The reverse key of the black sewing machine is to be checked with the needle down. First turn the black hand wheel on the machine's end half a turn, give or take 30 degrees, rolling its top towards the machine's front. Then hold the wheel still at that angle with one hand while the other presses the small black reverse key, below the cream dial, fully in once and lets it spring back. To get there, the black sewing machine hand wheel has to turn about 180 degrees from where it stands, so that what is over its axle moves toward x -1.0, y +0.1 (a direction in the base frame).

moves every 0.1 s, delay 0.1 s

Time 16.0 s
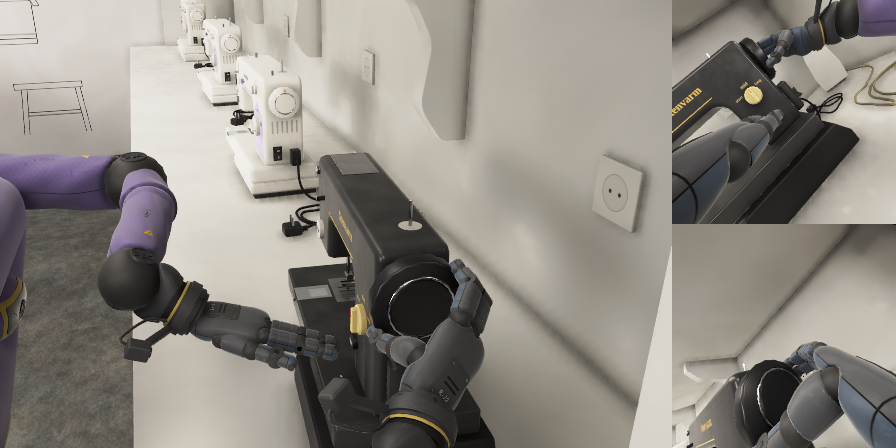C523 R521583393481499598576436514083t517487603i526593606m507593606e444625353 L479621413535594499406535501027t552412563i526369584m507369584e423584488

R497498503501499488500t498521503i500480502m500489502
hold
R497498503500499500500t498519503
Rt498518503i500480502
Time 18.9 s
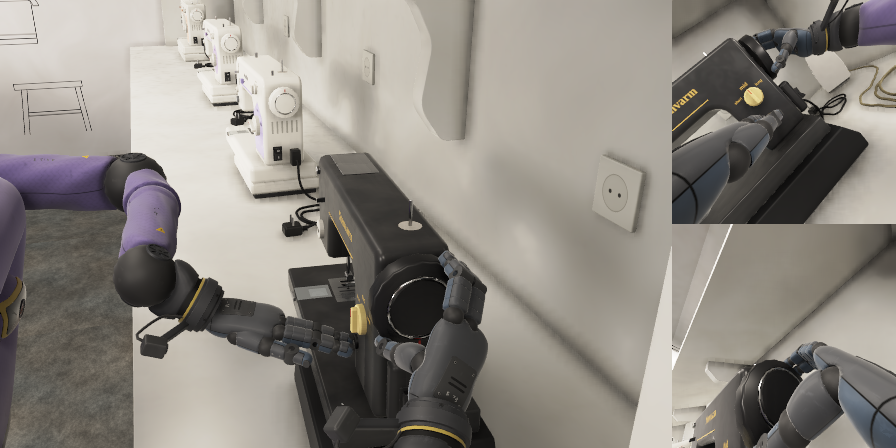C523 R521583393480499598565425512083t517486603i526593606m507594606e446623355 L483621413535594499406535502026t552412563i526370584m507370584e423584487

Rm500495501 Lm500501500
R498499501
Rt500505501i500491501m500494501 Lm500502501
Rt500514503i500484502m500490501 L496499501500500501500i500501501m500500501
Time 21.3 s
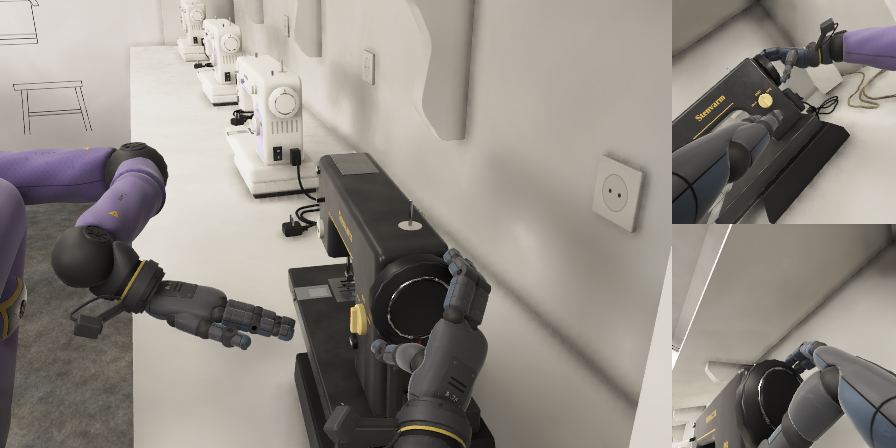C523 R521583393480499598566425512083t517480600i526601601m507601601e446624355 L466615414534594499406534502026t552412563i526370585m507370585e423581491

R498498500t500495497i500508495m500508495
R499498497t501491493i500511492m500510492
R500498491m500510493
R501498484
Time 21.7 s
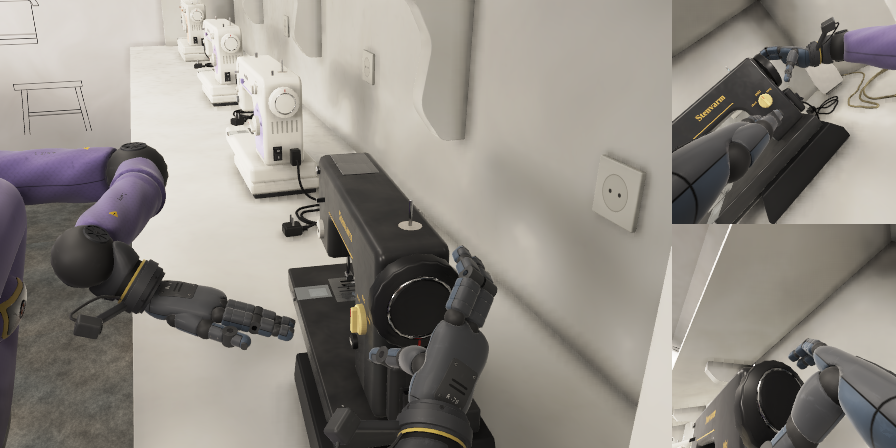C523 R521583392480499598566426512083t517473595i526610595m507610595e446623354 L466615414534594499406534502026t552412563i526370585m507370585e423581491

R502497478t500498497
R501495472t500498498
R498493470
R494491471
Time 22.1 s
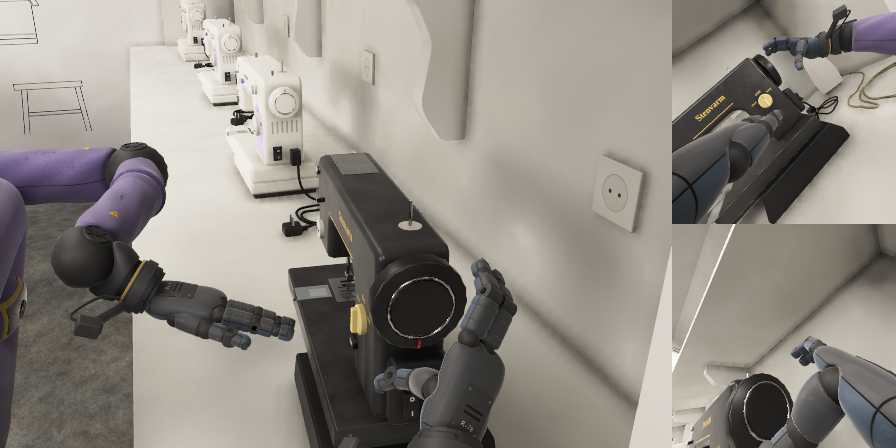C523 R522583381480499598566425512083t517469591i526613592m507613592e447620350 L466615414534594499406534502026t552412563i526370585m507370585e423581491

R493490477
R495494488
R497497498
hold
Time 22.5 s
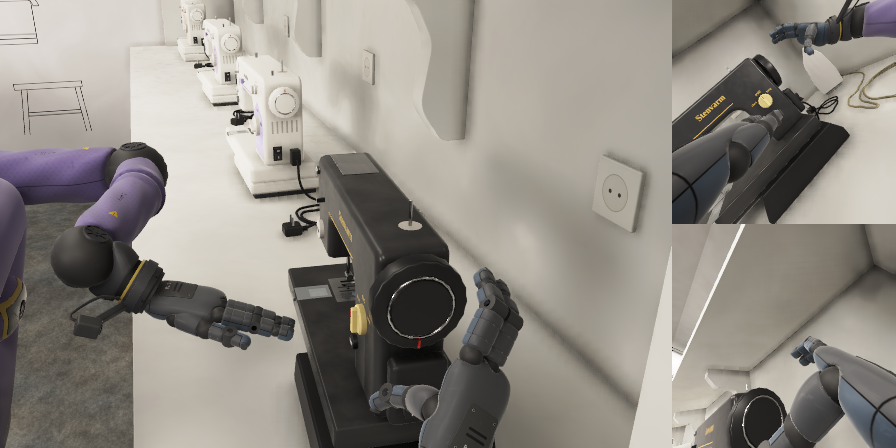C523 R521580373480499598566425512083t517469591i526613592m507613592e447619344 L466615414534594499406534502026t552412563i526370585m507370585e423581491

hold
hold
hold
hold
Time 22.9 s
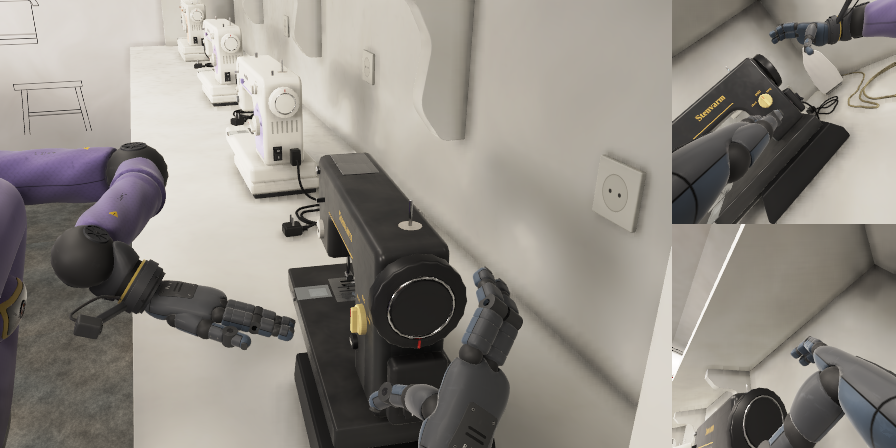C523 R520580373480499598566425512083t517469591i526613592m507613592e447619344 L466615414534594499406534502026t552412563i526370585m507370585e423581491

hold
hold
hold
hold
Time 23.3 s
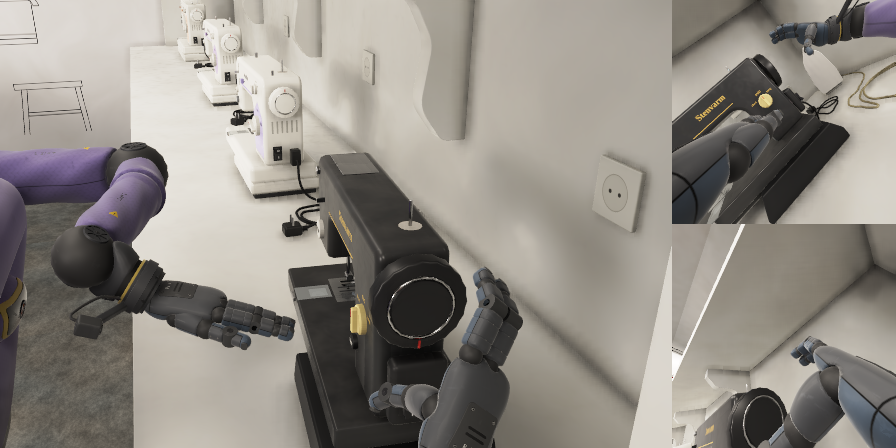C523 R520580373480499598566425512083t517469591i526613592m507613592e447619344 L466615414534594499406534502026t552412563i526370585m507370585e423581491

done
